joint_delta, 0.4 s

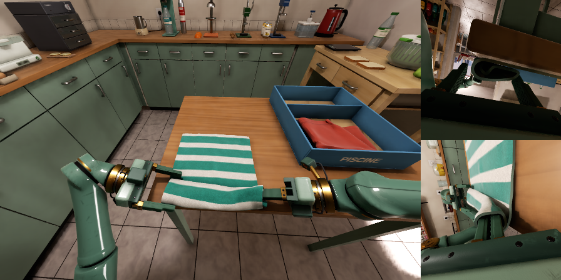R joints 129 68 -142 141 153 -6 173, 390 -106 35, 16 88 -45, 16 -47 -87, 3. L joints 20 0 14 130 145 -150 -168, 395 111 29, 1 -94 -35, 100 2 -2, 86. Torso joints 164. Base. Head 3 46. Camera 231 4 396, 70 4 -72, 5 -100 0

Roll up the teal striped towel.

R502499499500500501501499 L496496501496498497493500 B500500500
